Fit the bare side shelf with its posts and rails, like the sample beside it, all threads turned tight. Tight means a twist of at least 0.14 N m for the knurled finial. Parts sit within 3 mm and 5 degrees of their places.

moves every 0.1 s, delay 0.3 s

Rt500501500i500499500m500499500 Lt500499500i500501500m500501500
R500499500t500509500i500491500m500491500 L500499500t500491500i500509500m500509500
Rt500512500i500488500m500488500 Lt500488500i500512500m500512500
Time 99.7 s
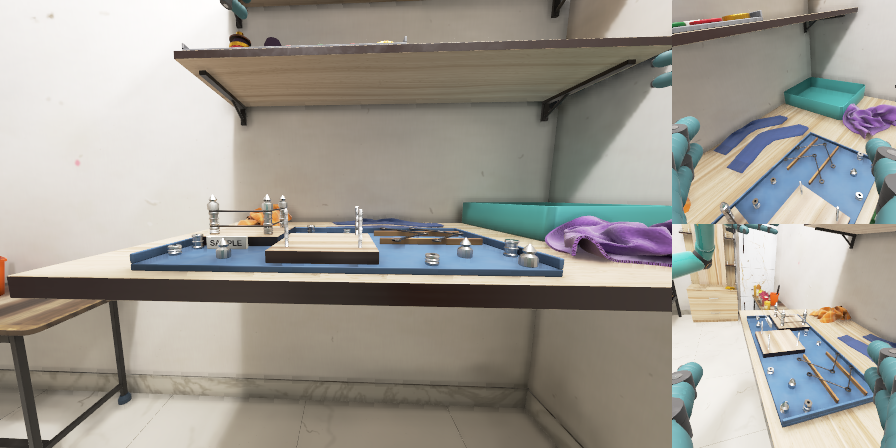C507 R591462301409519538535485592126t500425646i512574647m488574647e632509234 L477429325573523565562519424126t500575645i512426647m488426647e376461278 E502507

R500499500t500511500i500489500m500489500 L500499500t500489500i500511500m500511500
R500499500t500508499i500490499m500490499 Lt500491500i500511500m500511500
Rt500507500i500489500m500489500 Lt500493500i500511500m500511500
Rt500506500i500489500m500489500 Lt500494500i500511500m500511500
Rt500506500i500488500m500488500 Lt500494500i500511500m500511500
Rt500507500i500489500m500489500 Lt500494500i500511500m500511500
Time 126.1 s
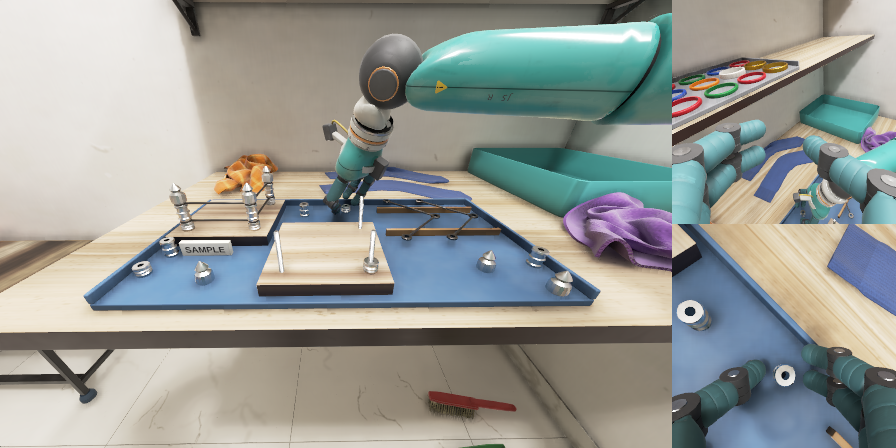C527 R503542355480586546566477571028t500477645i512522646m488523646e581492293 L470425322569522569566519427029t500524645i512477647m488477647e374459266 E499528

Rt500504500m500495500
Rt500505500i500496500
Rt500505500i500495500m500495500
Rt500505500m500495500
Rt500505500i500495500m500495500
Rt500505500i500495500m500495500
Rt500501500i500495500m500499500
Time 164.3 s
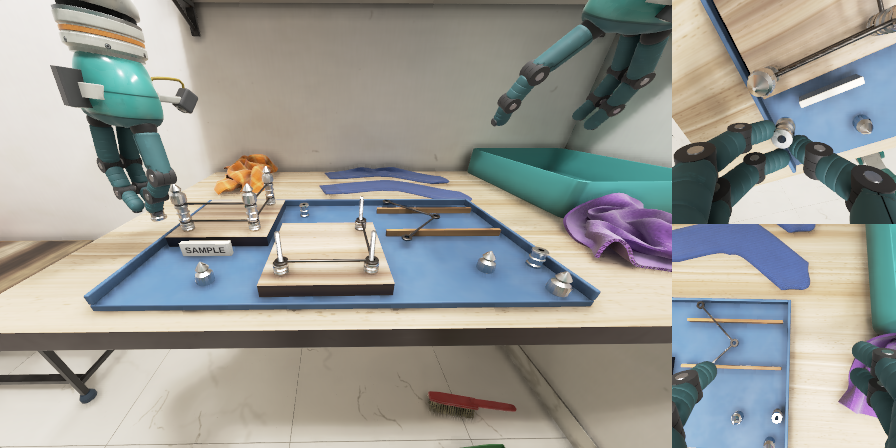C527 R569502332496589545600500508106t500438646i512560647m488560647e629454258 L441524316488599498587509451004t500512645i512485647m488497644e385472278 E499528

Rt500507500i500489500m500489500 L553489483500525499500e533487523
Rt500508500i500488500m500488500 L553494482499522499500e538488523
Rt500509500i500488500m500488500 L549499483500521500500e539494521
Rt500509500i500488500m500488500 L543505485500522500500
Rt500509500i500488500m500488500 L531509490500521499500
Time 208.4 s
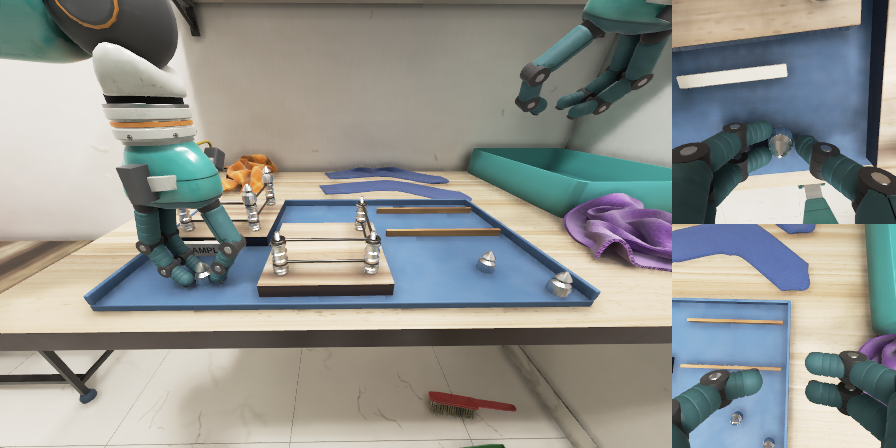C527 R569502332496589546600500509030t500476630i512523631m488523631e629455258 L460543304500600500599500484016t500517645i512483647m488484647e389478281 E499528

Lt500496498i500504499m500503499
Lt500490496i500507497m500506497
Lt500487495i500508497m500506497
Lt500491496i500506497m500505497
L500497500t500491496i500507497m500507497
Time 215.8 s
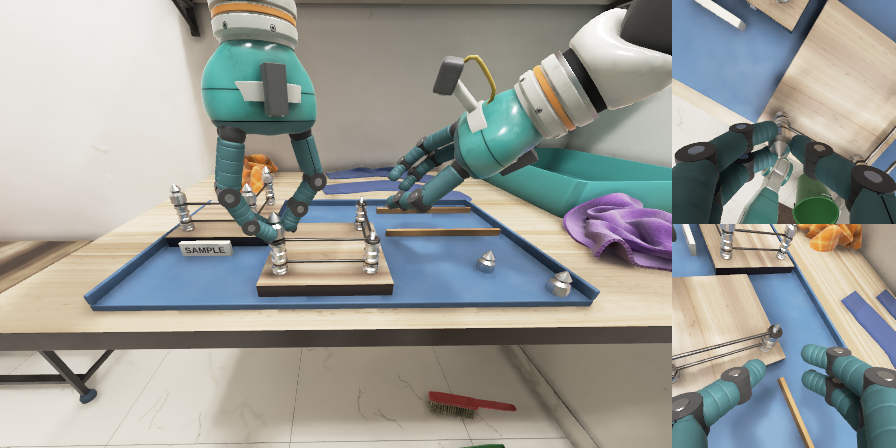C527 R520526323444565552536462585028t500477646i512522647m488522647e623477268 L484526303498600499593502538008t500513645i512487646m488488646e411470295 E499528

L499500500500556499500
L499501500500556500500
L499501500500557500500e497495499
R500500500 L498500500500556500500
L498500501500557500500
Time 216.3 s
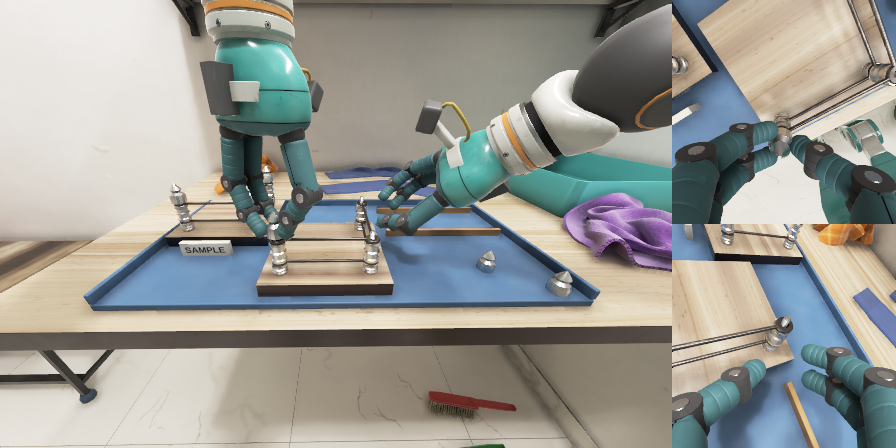C527 R518532324444564552535462586028t500477646i512522647m488522647e621482269 L484526302499600501578502437008t500513645i512487646m488488646e410469295 E499528

L499501501500557500500
L499501501500556499500
L499500501500556499500
L499500502500556500500
L500501502500557500500
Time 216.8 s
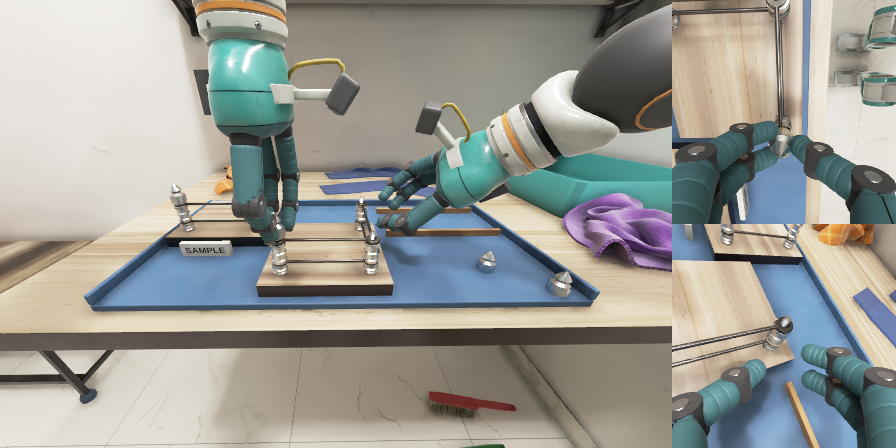C527 R518532324444564552535462586028t500477646i512522647m488522647e621482269 L483526302500600502482502402008t500513645i512487646m488488646e409467294 E499528

L500500502500553500500
L500500501500533500500e500496500
L500501501500512500500
hold
hold
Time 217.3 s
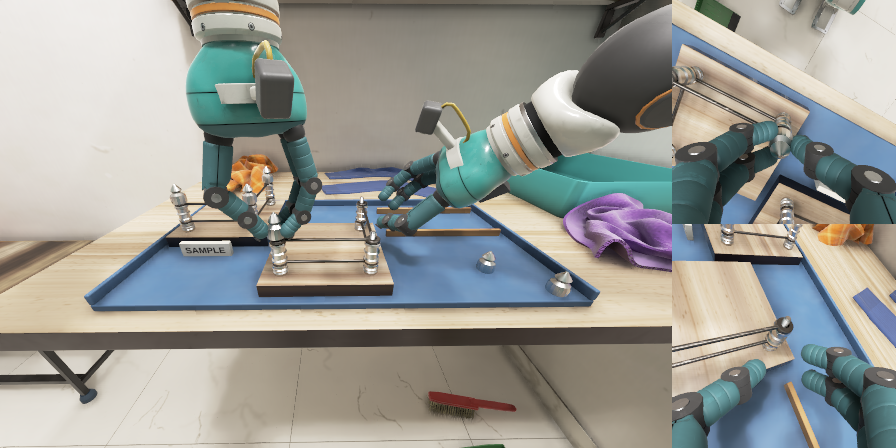C527 R518532324444564552535462586028t500477646i512522647m488522647e621482269 L483526303502600501406502465008t500513645i512487646m488488646e407467294 E499528

R497506501 L500500500500499500500t500491496i500508497m500506497
R494511501 L500500500500497500500t500497499i500503499m500502499
R494511501 L500501500500494500500t500501500i500499500m500499500
R496509501 L500501500500487500500t500502500i500498500m500498500
R498508502 L501500500500471500500t500503500i500497500m500497500
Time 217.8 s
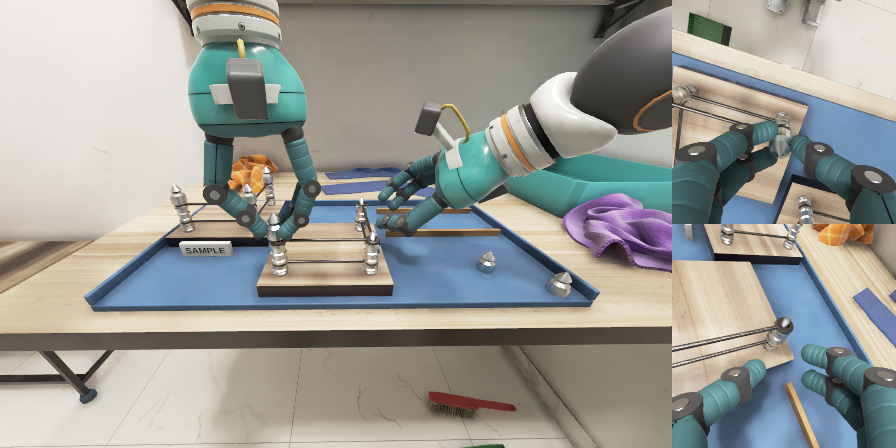C527 R518533324444564552535462586028t500477646i512522647m488522647e620483269 L483526303502600500403502475008t500513645i512487646m488488646e407466294 E499528

R499506502 L501500500500455501500t500504500i500496500m500496500
L501500500499447501500t500506500i500494500m500495500
L501500500499446501500i500496500
L501499500499446500500t500502500i500498500e502499501
Rt500497501 L501499500499445500500
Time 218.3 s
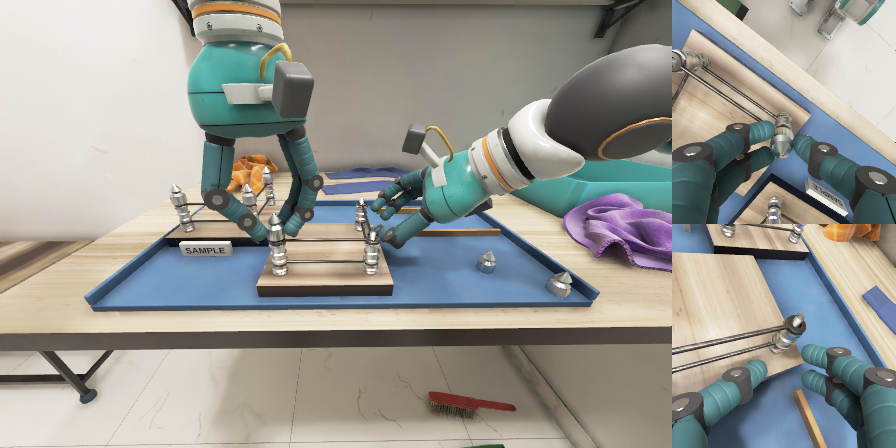C527 R516537325443564552535462586026t500478645i512522647m488522647e618487270 L483526303501600501423502437015t500517646i512484647m488485646e408467294 E499528

L500499501499446500500
Rt500496501 L501500501500446500500
L501500501500445500500
Rt500495502 L500500501500446500500
L500500501500446501500e500499501
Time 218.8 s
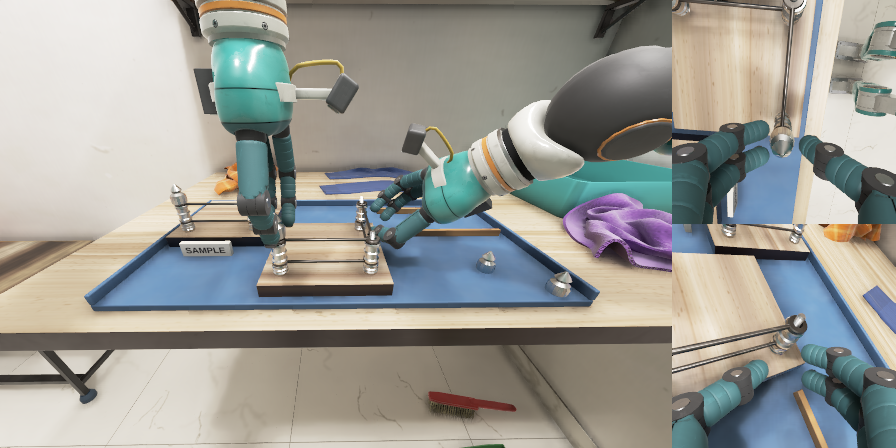C527 R515537325443564552535462586026t500479645i512522647m488522647e618487270 L483526303500600500514500401023t500521646i512480647m488481646e409467294 E499528

L500500501500445501500
Rt500495502 L501500501500445500500
R500504501 L500500501500446500500
Rt500494502 L500501501500446500500
L500500501500445500500
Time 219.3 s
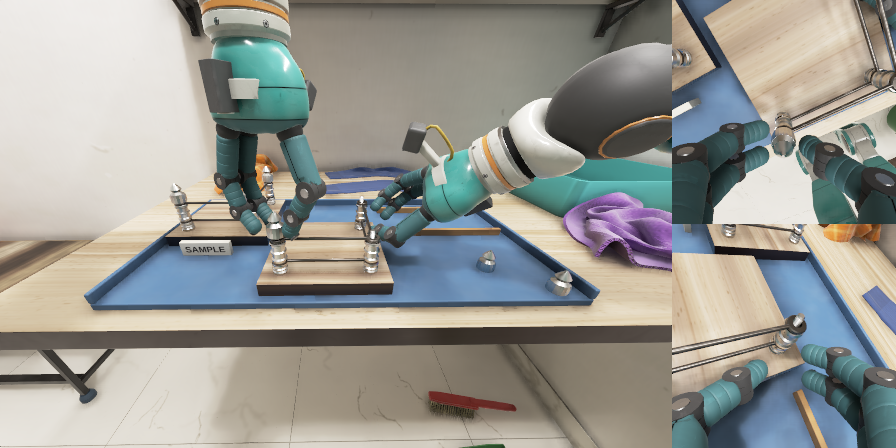C527 R516537325443564552535462586026t500478645i512522647m488522647e618487271 L483526303500600500592500461023t500521646i512480647m488481646e409468295 E499528

L500500501500446500500e500499500
L499500501500446500500
Rt500493502 L499500501500446500500
L500500500500445500500
L500501500500445501500
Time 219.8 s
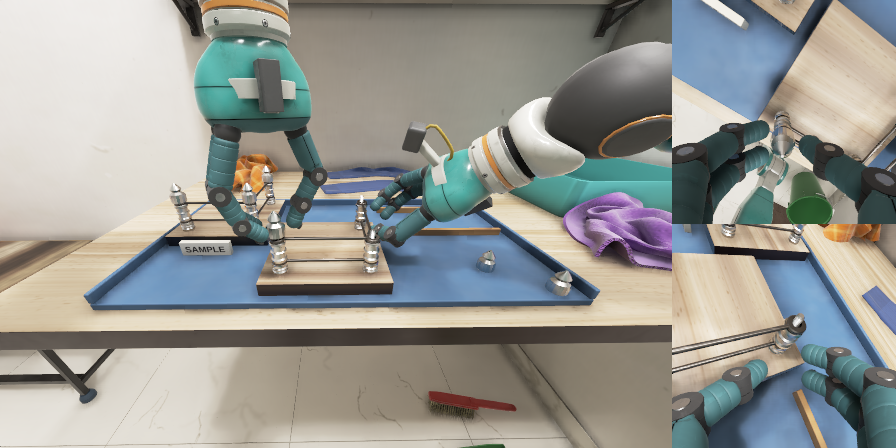C527 R516537325443564552535462586026t500478645i512522647m488522647e618487271 L484526303500600500581500558023t500521646i512480647m488481646e409469295 E499528

Rt500492502 L499501500500446501500
L499500501500446500500
L499500501500446500500e499500499
L499500501500446500500
L500500500500446500500
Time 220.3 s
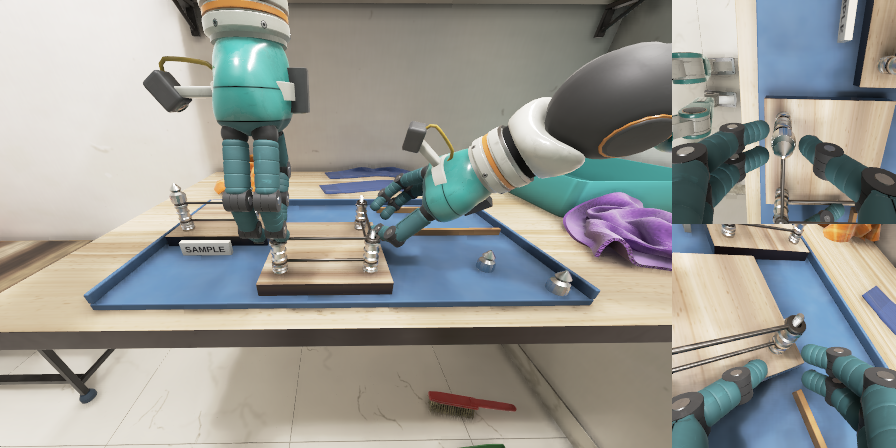C527 R516537325443564552535462586027t500478645i512522647m488522647e618487271 L483526303500600500482500598023t500521646i512480647m488481646e409471294 E499528

Rt500492502 L500501500500445500500
L500500500500449500500
L500500500500469500500
L500500500500489500500
hold
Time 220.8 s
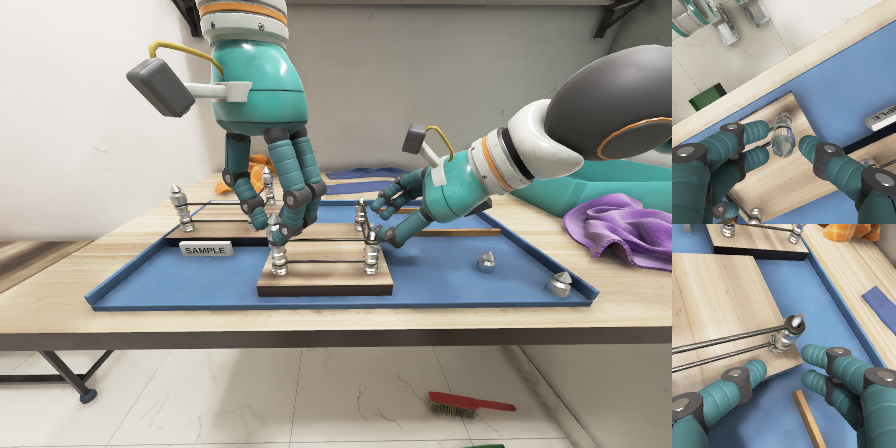C527 R516537325443564552535462586027t500478645i512522647m488522647e618487270 L483526303500600500410500545023t500521646i512480647m488481646e409472294 E499528

hold
Lt500495500i500504500m500504500
Rt500491502 Li500505500
Lt500495500i500505500m500505500
Li500505500m500505500
Lt500500499i500505500m500505500
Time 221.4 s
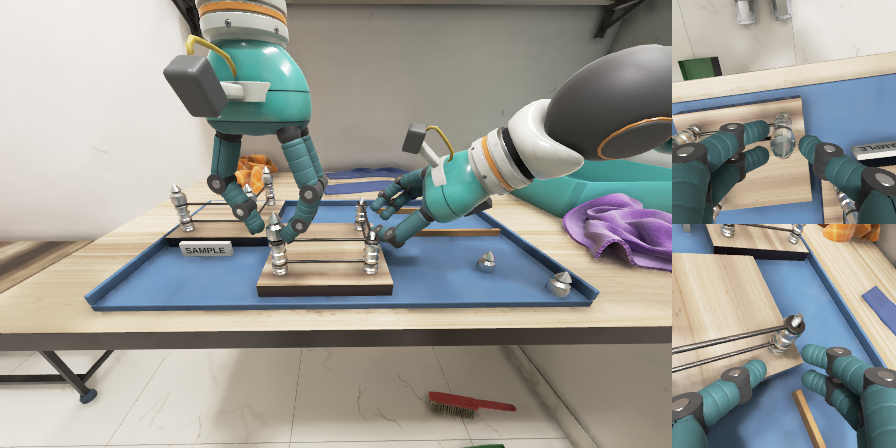C527 R516537325443564552535462586027t500477645i512522647m488522647e618487270 L483526303500600500402500518022t500520646i512481647m488481646e409472294 E499528

L500500501i500505500m500505500
Li500506500m500499500
Lt500495499i500502499m500502499
Lt500489496i500505497m500506497
Lt500487496i500506496m500508497
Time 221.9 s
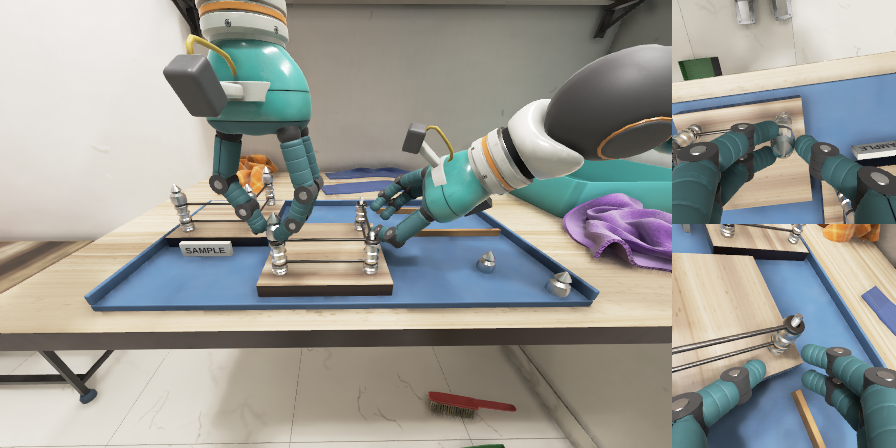C527 R516537325443564552535462586028t500477645i512522647m488522647e618487270 L483526303500600500402500519013t500518645i512489647m488487647e409472294 E499528

L500500501500504500500t500489496i500507497m500508497
L500500501500523500500i500508497
L500500501500544500500m500508497e500495501
L501500501500553500500
L501500501500555500500t500490496
L501500501500555500500
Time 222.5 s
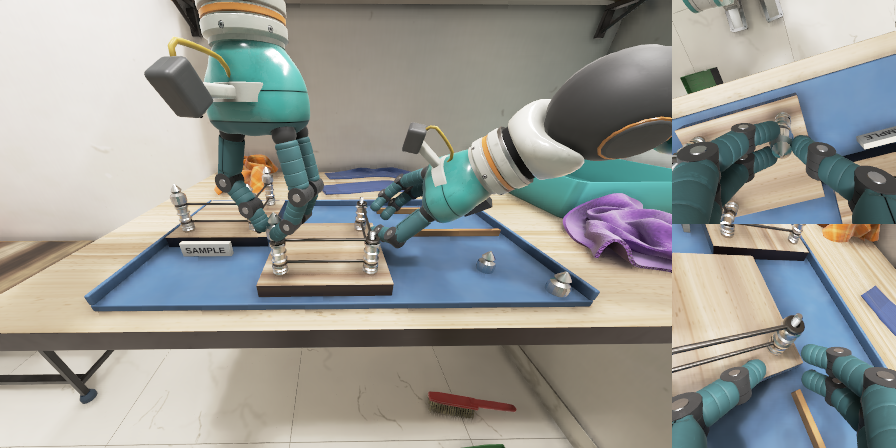C527 R516537325443564552535462586028t500477645i512522647m488522647e618487270 L483526303500600500409500542009t500514645i512489646m488488646e409472294 E499528

L500500500500555500500t500489496i500508497m500508497
L501500500499556500500t500488495i500509496m500509496
L501500500499556500500
L500500500500556500500t500487494i500509496m500510496e500495500
L500500500500556499500t500486494i500510496
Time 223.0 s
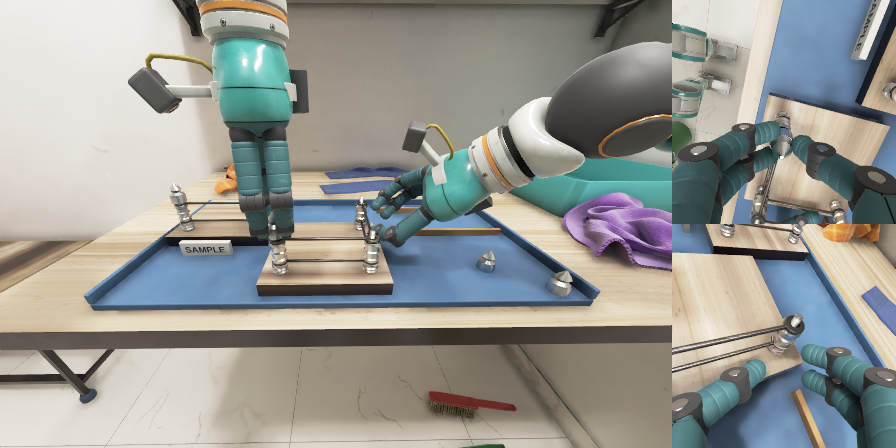C527 R516537325443564552535462586028t500477645i512522647m488522647e618487271 L483526303500600500489500599009t500515645i512489646m488488646e409470294 E499528

L500500500500556500500
L500500499500556500500
L500500499500556500500
Rt500493502 L500500500500555500500
L500500500500555500500
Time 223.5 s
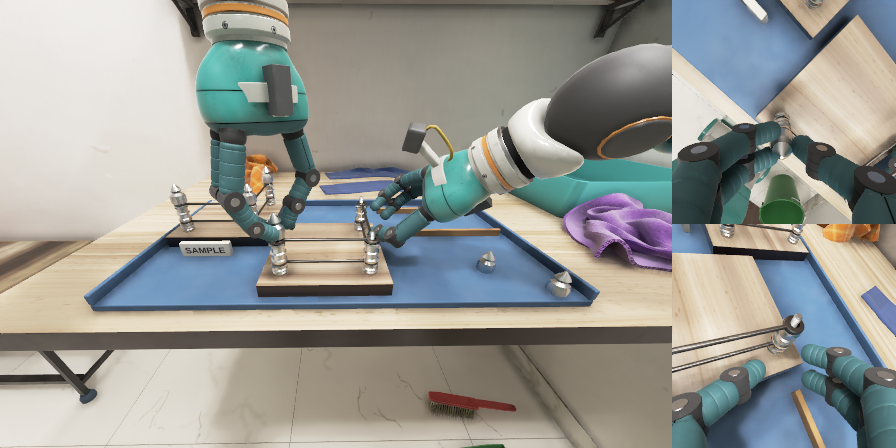C527 R516537325443564552535462586028t500477645i512522647m488522647e618487270 L484526303500600500581500558008t500514645i512489646m488488646e409469294 E499528

Rt500493501 L499500499500556500500
L499500500500556500500e499495500
L499500500500556500500
Rt500493502 L499500500500555500500
L499500500500556500500
